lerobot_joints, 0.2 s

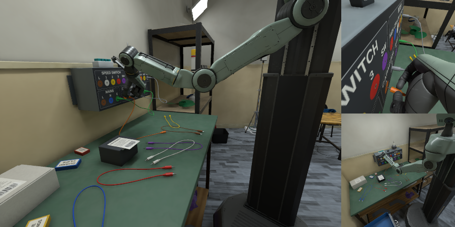R joints 54 50 65 -37 -101 112, 408 -678 1021, 24 -42 -87, -96 -22 -16, 0, tips 22 42 129, 25 67 131, 9 54 76, -14 52 67. Torso joints 636. Base. Camera 868 90 1173, -69 -67 -28, -69 73 -3
{"j1.pos": 54.1, "j2.pos": 50.4, "j3.pos": 64.7, "j4.pos": -37.0, "j5.pos": -101.3, "j6.pos": 112.4, "grip.pos": 0, "thumb_x.pos": 22.2, "thumb_y.pos": 41.7, "thumb_z.pos": 128.8, "index_x.pos": 24.6, "index_y.pos": 66.9, "index_z.pos": 130.7, "middle_x.pos": 8.5, "middle_y.pos": 54.2, "middle_z.pos": 75.8, "ring_x.pos": -13.5, "ring_y.pos": 51.5, "ring_z.pos": 67.4, "t1.pos": 636.1, "forward.pos": 0.0, "left.pos": 0.0, "turn_left.pos": 0.0}

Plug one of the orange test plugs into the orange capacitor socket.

{"j1.pos": 54.2, "j2.pos": 50.7, "j3.pos": 64.5, "j4.pos": -37.0, "j5.pos": -101.2, "j6.pos": 112.3, "grip.pos": 0, "thumb_x.pos": 22.9, "thumb_y.pos": 47.1, "thumb_z.pos": 126.6, "index_x.pos": 25.6, "index_y.pos": 61.2, "index_z.pos": 127.5, "middle_x.pos": 8.5, "middle_y.pos": 54.2, "middle_z.pos": 75.8, "ring_x.pos": -13.5, "ring_y.pos": 51.1, "ring_z.pos": 68.1, "t1.pos": 636.2, "forward.pos": 0.1, "left.pos": 0.0, "turn_left.pos": 0.0}
